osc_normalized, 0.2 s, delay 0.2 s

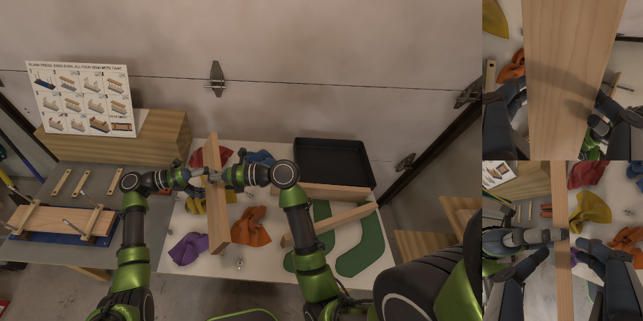R 515 -24 340, 42 45 -79, 0 -87 -50, 40, tips 0 -29 146, 12 28 147, -12 28 146. L 541 6 299, 0 -86 -51, 2 -51 86, 93, tips 0 54 145, 12 -56 147, -12 -56 147. Base. Camera 109 -13 977, 60 -11 -79, -18 -98 0

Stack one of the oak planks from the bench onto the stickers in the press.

[-0.040, -0.027, 0.049, 0.000, 0.000, 0.000, 0.36, 0.000, 0.000, 0.000, 0.000, 0.000, 0.000, 0.000, 0.000, 0.000, 0.032, 0.085, -0.027, 0.052, 0.039, 0.083, -0.25, 0.000, 0.000, 0.000, 0.000, 0.000, 0.000, 0.000, 0.000, 0.000, 0.000, 0.000, 0.000]
